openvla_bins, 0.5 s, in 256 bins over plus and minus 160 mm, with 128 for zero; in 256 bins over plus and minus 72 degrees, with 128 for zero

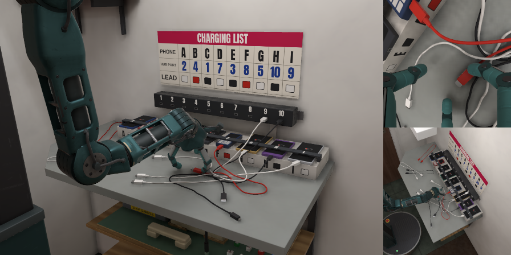R 5 105 1105, 9 71 70, -25 69 -67, 75, tips 0 -45 152, 40 23 152, -40 23 152. Base. Camera 491, -3 -94 -33

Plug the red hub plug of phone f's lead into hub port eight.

110 123 143 128 128 128 128 128 128 128 128 128 128 128 128 128 128 128 128
